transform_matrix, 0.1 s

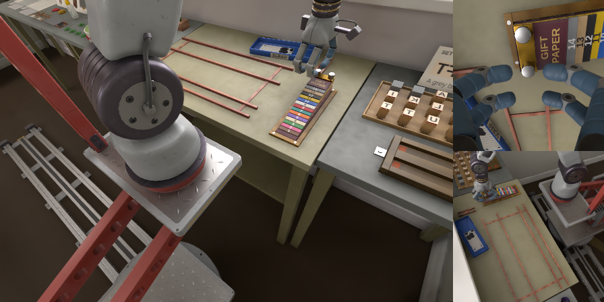R 749 -129 843, 0 0 -100, -99 11 0, 32, tips 18 -24 130, 18 23 131, -18 24 131, -18 -24 131. Base. Camera 175 -313 1225, 43 44 -78, 60 -79 -11
matrix: -0.112 -0.994 0.001 0.749 -0.994 0.112 -0.002 -0.129 0.001 -0.002 -1.000 0.843; gripper: 0.032; thumb: 0.018 -0.024 0.130; index: 0.018 0.023 0.131; middle: -0.018 0.024 0.131; ring: -0.018 -0.024 0.131
base: 0.000 0.000 0.000

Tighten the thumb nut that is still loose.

matrix: -0.112 -0.994 0.001 0.745 -0.994 0.112 -0.002 -0.129 0.001 -0.002 -1.000 0.868; gripper: 0.051; thumb: 0.018 -0.035 0.134; index: 0.018 0.035 0.134; middle: -0.018 0.034 0.134; ring: -0.018 -0.034 0.134
